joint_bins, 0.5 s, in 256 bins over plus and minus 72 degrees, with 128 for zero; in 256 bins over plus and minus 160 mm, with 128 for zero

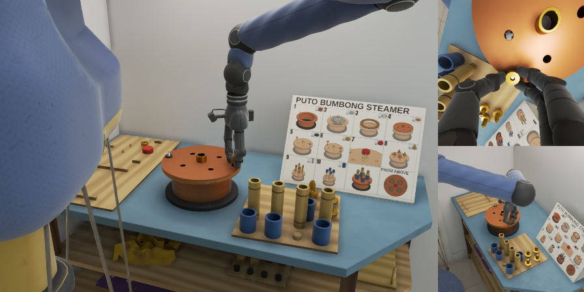R joints 79 63 -107 118 -68 -18 128, 563 -389 136, 0 -1 -100, 97 26 0, 16, tips 0 -20 176, 15 20 178, -15 18 177. Torso joints 903. Base. Camera -616 -450 696, 91 9 -40, 10 -100 0

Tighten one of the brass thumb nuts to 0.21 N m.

125 128 132 128 126 127 195 3 128 128 128 128 128 128 128 128 128 128 128 128 128
